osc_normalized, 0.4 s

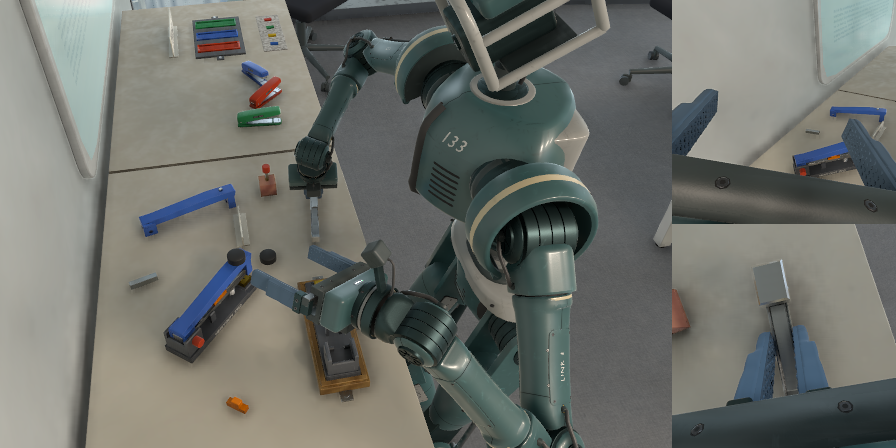R 284 -365 830, -6 -42 -91, -99 12 1, 17. L 402 230 1223, 68 -73 -7, -69 -62 -38, 110. Base. Camera 449 821 1860, -13 -71 -69, -98 18 0

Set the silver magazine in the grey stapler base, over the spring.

[0.098, 0.230, 0.074, -0.001, 0.000, 0.429, 1.00, 0.000, 0.000, 0.000, 0.000, 0.000, 0.000, -1.00, 0.000, 0.000, 0.000]
